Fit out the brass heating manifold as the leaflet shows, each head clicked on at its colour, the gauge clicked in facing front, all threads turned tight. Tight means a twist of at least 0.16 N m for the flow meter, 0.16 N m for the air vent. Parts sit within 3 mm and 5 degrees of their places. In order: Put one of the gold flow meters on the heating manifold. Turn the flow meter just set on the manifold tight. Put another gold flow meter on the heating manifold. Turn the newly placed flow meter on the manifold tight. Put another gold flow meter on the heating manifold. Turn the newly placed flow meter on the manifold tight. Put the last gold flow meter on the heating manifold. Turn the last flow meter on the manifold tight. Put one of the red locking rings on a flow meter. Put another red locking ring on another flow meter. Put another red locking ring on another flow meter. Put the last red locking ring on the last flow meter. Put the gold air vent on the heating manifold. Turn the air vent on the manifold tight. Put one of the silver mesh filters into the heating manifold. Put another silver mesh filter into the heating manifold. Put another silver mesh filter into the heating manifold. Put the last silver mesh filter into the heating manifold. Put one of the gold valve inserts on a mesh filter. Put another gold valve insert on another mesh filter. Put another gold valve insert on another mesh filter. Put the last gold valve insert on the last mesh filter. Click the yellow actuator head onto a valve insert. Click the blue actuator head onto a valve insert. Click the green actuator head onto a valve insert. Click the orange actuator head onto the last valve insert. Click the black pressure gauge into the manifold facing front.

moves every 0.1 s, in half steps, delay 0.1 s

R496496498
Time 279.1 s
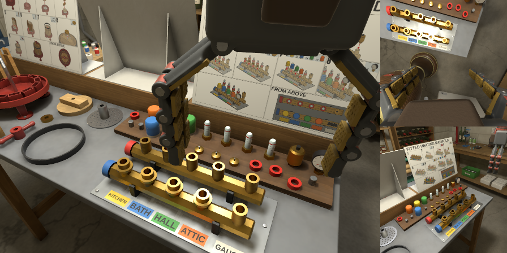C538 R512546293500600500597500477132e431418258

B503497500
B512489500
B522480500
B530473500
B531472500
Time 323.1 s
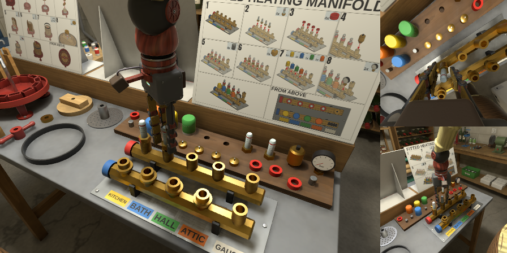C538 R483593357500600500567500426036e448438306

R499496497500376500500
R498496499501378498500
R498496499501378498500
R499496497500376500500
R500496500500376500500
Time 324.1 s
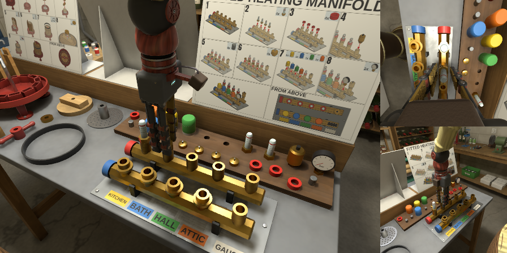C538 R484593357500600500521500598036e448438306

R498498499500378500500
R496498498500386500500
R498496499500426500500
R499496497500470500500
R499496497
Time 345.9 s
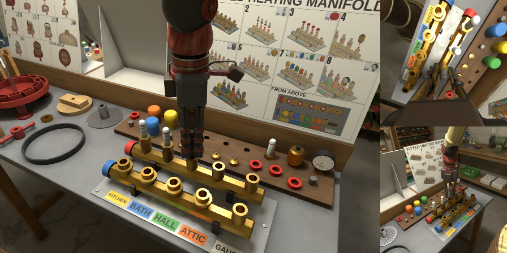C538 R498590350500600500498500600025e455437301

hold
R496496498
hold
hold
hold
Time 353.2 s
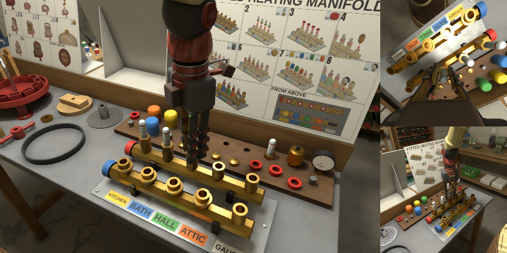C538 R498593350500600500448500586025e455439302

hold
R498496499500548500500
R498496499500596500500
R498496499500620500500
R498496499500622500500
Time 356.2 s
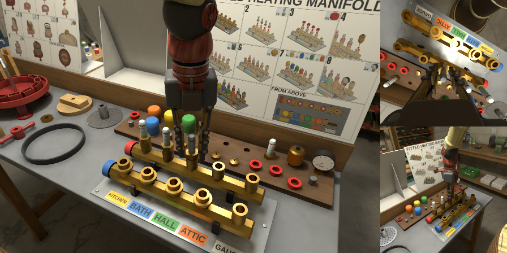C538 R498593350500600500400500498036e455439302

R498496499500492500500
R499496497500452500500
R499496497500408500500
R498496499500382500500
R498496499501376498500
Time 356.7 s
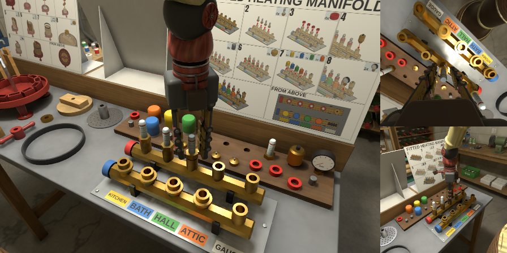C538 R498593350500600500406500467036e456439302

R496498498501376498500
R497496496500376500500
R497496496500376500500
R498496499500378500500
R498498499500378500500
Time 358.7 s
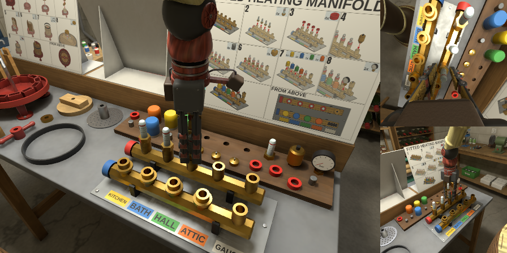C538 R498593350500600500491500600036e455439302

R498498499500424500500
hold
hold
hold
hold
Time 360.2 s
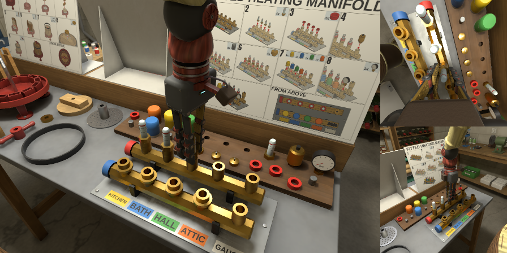C538 R498593350500600500575500566025e456439302

R498496499500620500500
R498496499500620500500
R498496499500622500500
R498496499500622500500
R496496498500622500500
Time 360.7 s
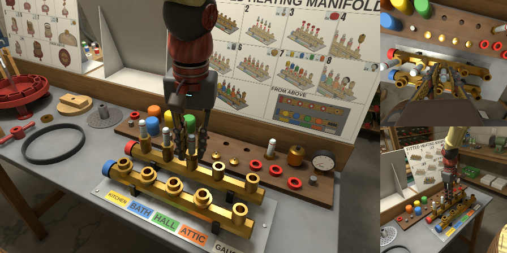C538 R498593350500600500589500455025e456439302

R496496498500622500500
R496496498500622500500
R496496498500622500500
R496496498500622500500
R496496498500622500500
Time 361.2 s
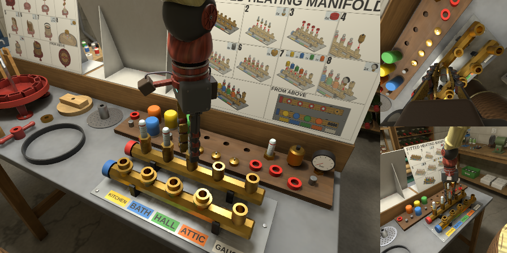C538 R498593350500600500503500400025e456439302

R496496498500622500500
R496496498500622500500
R496496498500622500500
R496496498500620500500
R496496498500614500511
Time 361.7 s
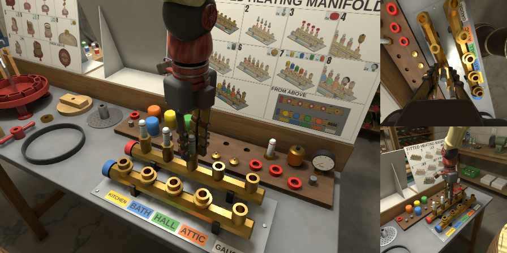C538 R498594350500600500413500450025e456439302

R496496498500582500500
R496496498500544500500
R496496498500516500500
hold
hold
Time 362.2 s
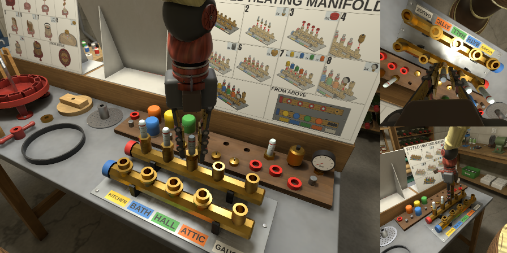C538 R498593350500600500400500499033e456439302

R499496497500492500500
R499496497500454500500
R498496499502410501500
R498496499502386501500
R498496499500382500500
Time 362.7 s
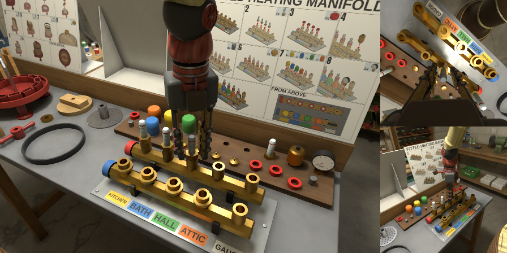C538 R498593350500600500409500458036e456439302

R499496497501382498500
R496498498501382498500
R497496496500382500500
R496496498500382500500
R498496499500382500500
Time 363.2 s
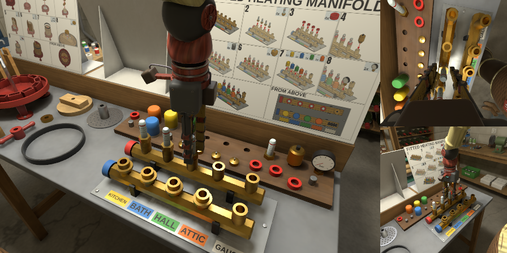C538 R498593349500600500480500402036e456439302

R498498499500382500500
R499498497500382500500
R499496497500382500500
R499496497501382498500
R498496499501382498500
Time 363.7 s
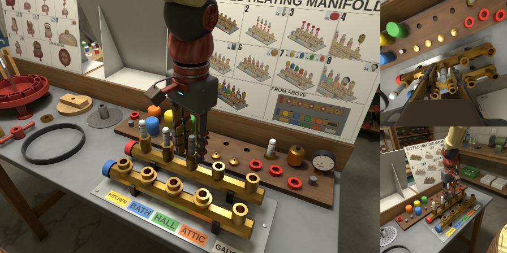C538 R498593349499600500575500434036e456439302

R496498498500382500500
R496496498500382500500
R498496499500382500500
R498496499501382498482
R498498499501382498500
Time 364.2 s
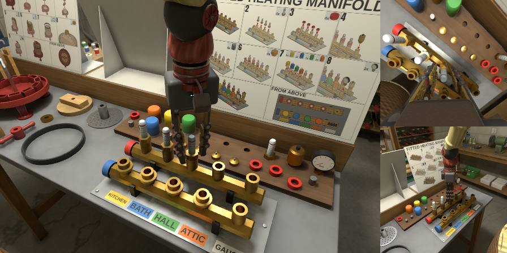C538 R498593349500600500591500541036e456439302

R496496498500388500500
R496496498500428500500
R498496499500472500500
hold
hold
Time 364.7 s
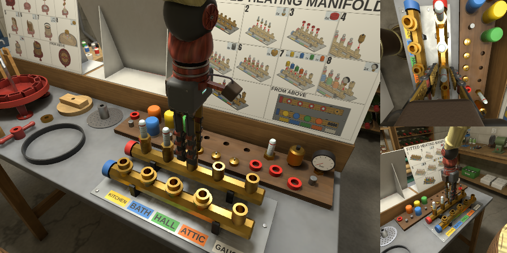C538 R498593350500600500549500587026e456439302

hold
hold
R498498499501546498492
R498498499501590498500
R498498499500614500500
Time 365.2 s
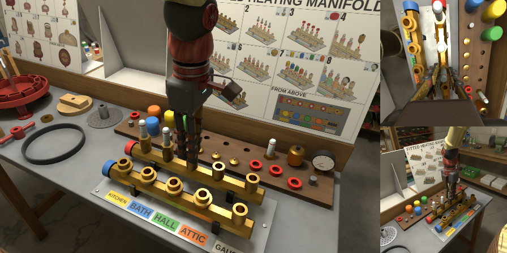C538 R498593350500600500565500576025e456439302

R498498499500616500500
R498498499500616500500
R498498499500616500500
R498498499500616500500
R498498499500616500500
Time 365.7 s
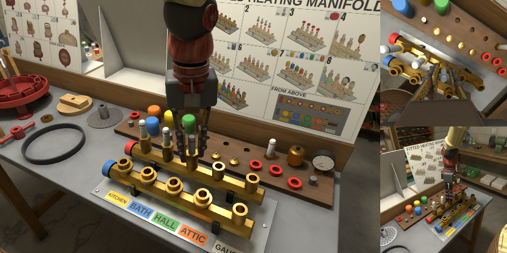C538 R498593350500600500599500484025e456439302

R497498496500616500500
R497498496500616500500
R497498496500616500500
R496498498500616500500
R496498498500616500500
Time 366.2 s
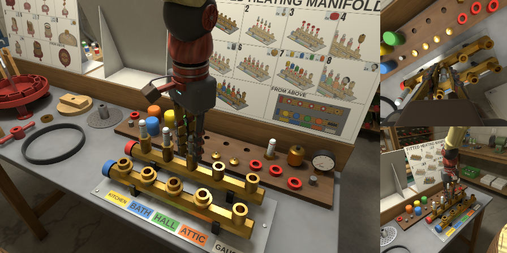C538 R498594350500600500546500411025e456439302

R496498498500616500500
R496498498500616500500
R496498498500614500500
R496498498500598500500
R496498498500578500500
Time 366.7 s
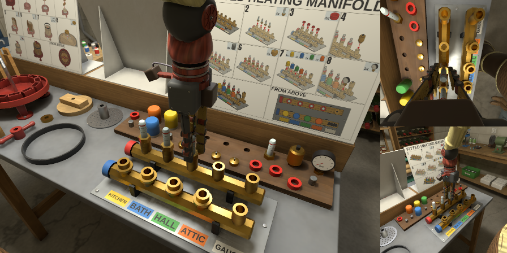C538 R498594350500600500441500419025e456439302

R496498498500558500500
R496498498500542500500
R496498498500526500500
R496498498500514500500
R496498498500508500500
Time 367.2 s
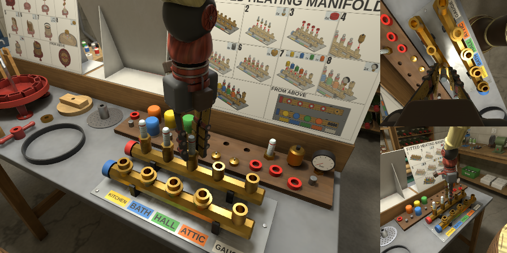C538 R498594350500600500415500448025e456439302

R496498498500506500500
R496498498500506500500
R498496499500500500500
hold
hold
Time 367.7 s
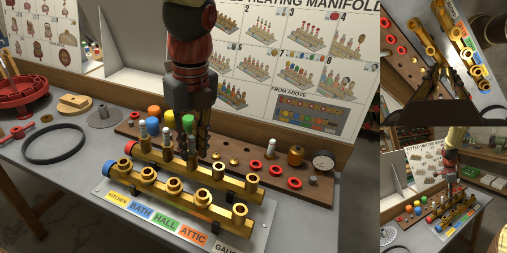C538 R498594350500600500414500449025e456439302

hold
hold
R496496498500500500511
hold
hold
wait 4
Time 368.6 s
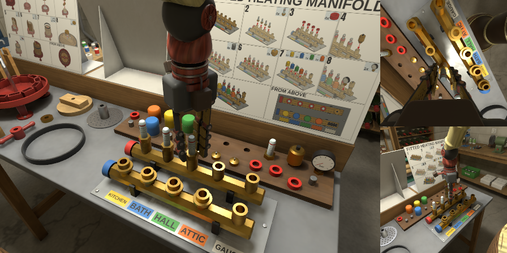C538 R498594350500600500414500449036e456439302

hold
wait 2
R498472499
R499446497
R506416501501496498500
R514406503500488500500
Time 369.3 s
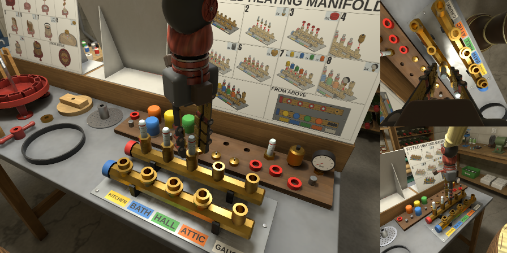C538 R498587350500600500414500449036e452434298

R540412513500458500500
R564436520499424502500
R583470525497402501500
R589498528498396499500
R590520526500394500500
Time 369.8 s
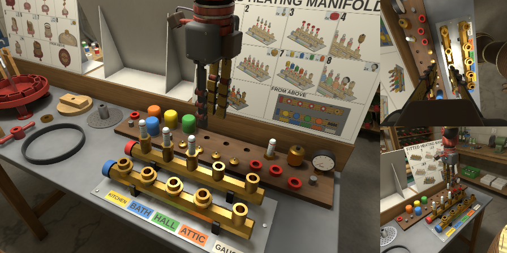C538 R512572354500600500454500411036e457434298

R586530524501392498500
R584538523501392498500
R583544525501392498500
R583552525501394498500
R582556524502396496500
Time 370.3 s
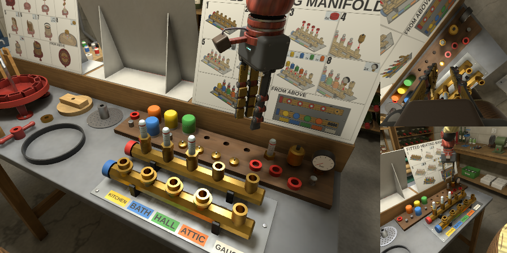C538 R535582361499600500545500411036e474449307

R566552519502410496500
R548542515502430496500
R525530508501460498500
R510516503501484498500
R500504500
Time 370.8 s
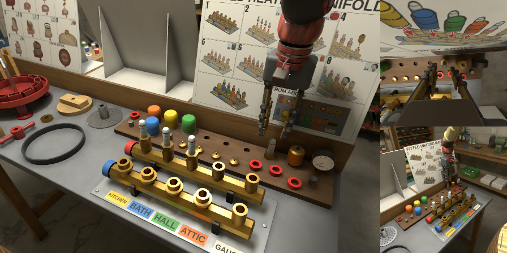C538 R548594365499600499588501452036e483461311

R498500499
hold
hold
hold
hold
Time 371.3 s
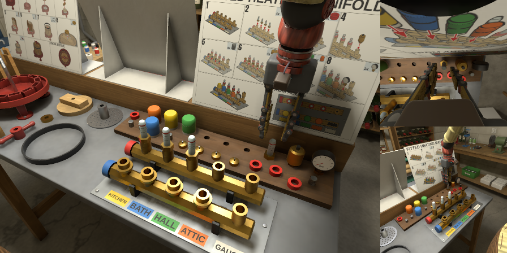C538 R549595365500600500588500453036e483462311

R499512497
R499530497
R499550497
R498554499
R496552498
R498540499501500498482
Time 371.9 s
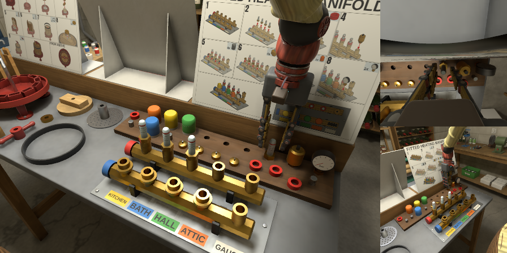C538 R549604365500600500588500452036e485467313

R496526498
R496516498
hold
hold
hold
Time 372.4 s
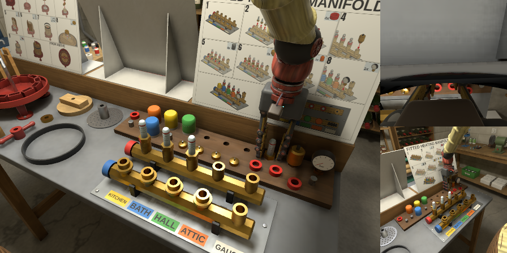C538 R549611365500600500588500452031e487472314

R497496496
hold
hold
hold
hold
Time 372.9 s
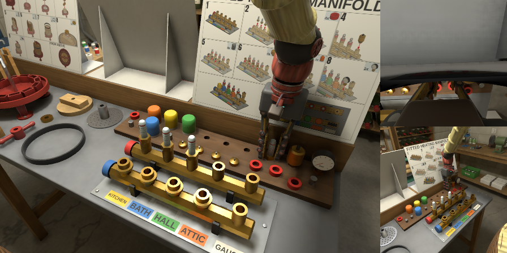C538 R549611365500600500588500452025e487472314

R493476496
R487452491500494500500
R469428481500464500500
R451422467500430500500
R439430461500408500500
R435446459499400502500
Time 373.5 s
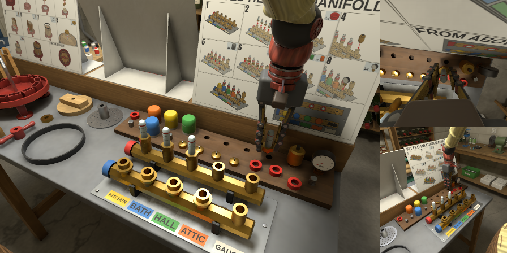C538 R542598361501600501599499483025e478456308

R435460459499396502500
R435468459497394501500
R435474459498396499500
R435476459497396501500
R436482458499396502500
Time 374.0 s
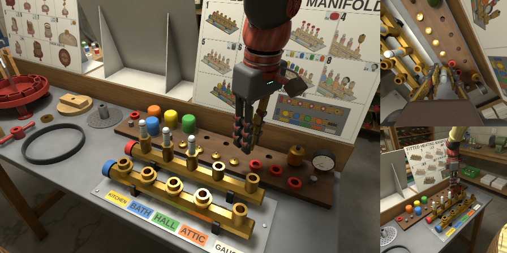C538 R528590352501600501579499561025e470446303

R438488458499398502500
R444498464500404500500
R454504471500418500500
R469510481500448500500
R485510490
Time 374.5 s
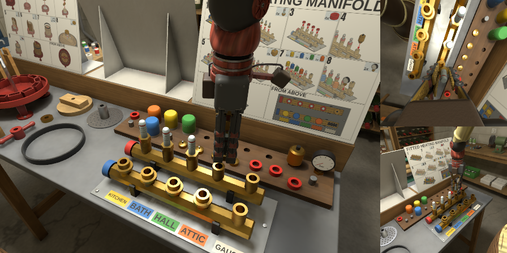C538 R514589343500600501506499600025e462439297

R496506498
hold
hold
hold
hold
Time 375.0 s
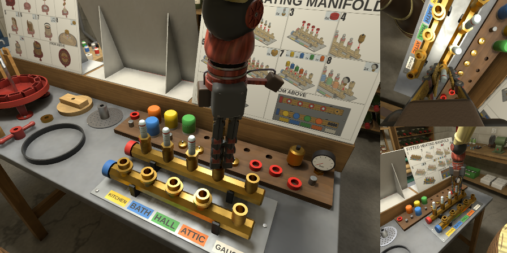C538 R512591342500600501497499600025e462439297

R496496498
R496498498
R495502497
R495506497498500499500
R496508498
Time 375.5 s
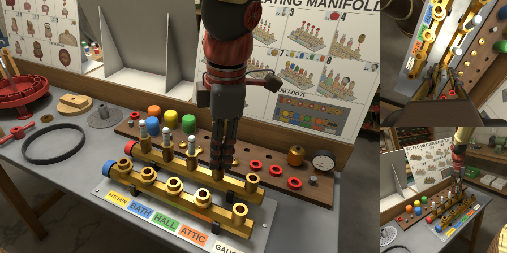C538 R512591342500600501497499600025e462439297

R498506499
hold
R499496497
hold
hold
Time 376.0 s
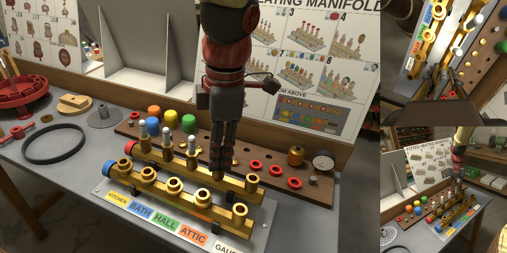C538 R512592342500600500497500600025e462440298

hold
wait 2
R499498497500548500500
R498498499500596500500
R498498499500622500500
R499498497500624500500
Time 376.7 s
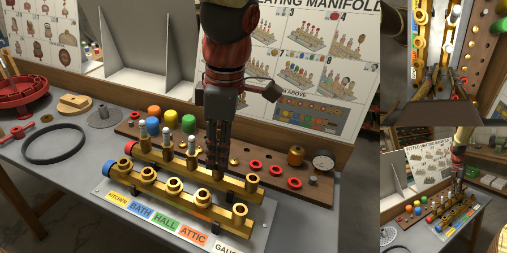C538 R512592342500600500549500587025e462440298

R499498497500622500500
R499498497500622500500
R499498497502622501500
R499498497502624501500
R497498496500624500500
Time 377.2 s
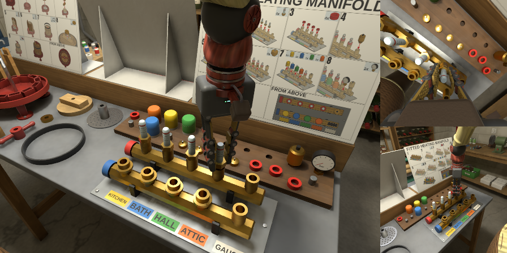C538 R512592342500600500600500498025e463440298

R497498496500622500500
R497498496500622500500
R497498496500624500500
R497498496500624500500
R497498496500622500500
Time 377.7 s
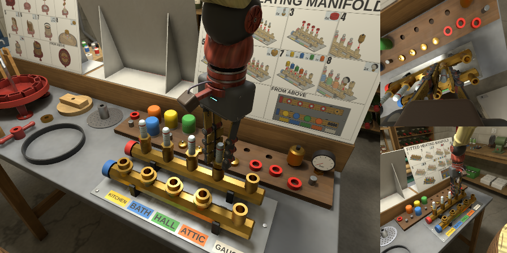C538 R512593342500600500544500410025e463440298

R497498496500622500500
R497498496500622500500
R495498496500622500500
R495498496500622500500
R495498497500624500500
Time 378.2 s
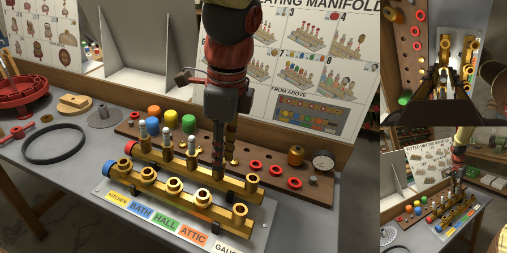C538 R512593342500600500442500418025e463440298

R496498498500624500500
R496498498502622501500
R496498498502616501511
R496498498500582500500
R496498498500544500500
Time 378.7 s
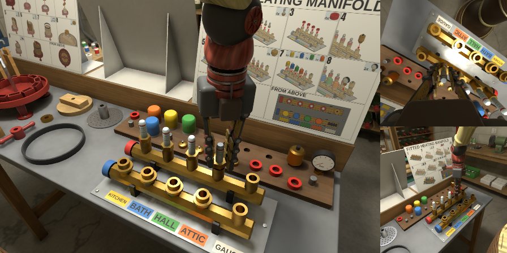C538 R512593341500600500400500503025e463440298

R496498498500516500500
hold
hold
R498496499500492500500
R498496499500452500500
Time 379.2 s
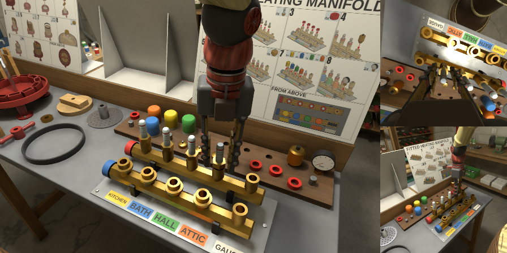C538 R512593341500600500400500509036e463440298

R497496501501406498500
R497496501501382498500
R498496499500378500500
R498496499500376500500
R498496499500376500500
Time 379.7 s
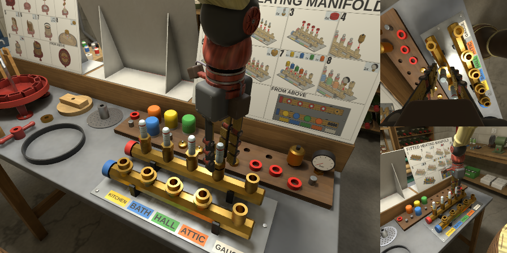C538 R512593342500600500436500423036e463440298

R497496496500376500500
R497496496500378500500
R499496497500378500500
R498496499500376500500
R498496499500376500500
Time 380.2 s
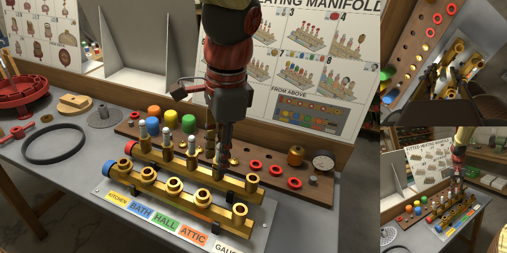C538 R512593342500600500538500408036e463440298

R498496499500378500500
R498496499501378498500
R498496499501376498500
R496496498500376500500
R496496498498376499500
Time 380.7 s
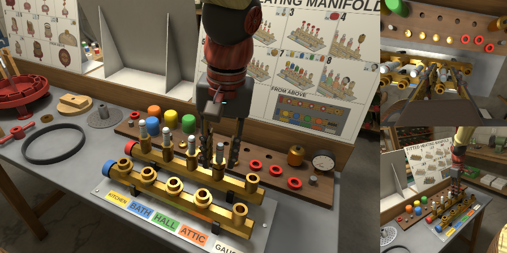C538 R512593342500600500600500491036e463440298

R498498499501378498500
R498496499501378498500
R497496496500378500500
R496496498500376500500
R498498499500376500500
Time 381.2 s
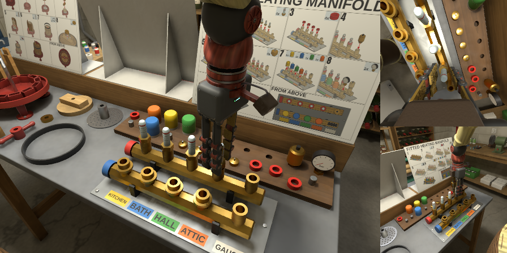C538 R512593342500600500554500584036e463440298

R498496499501376498482
R498496499500378500500
R496496498500386500500
R498496499500426500500
R498496499501468498500
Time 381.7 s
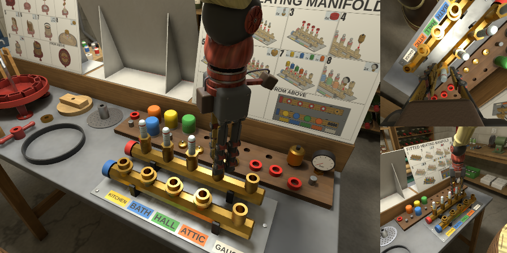C538 R512593342500600500462500592033e463440298

hold
R496496498500500500500
hold
hold
R496496498500548500500
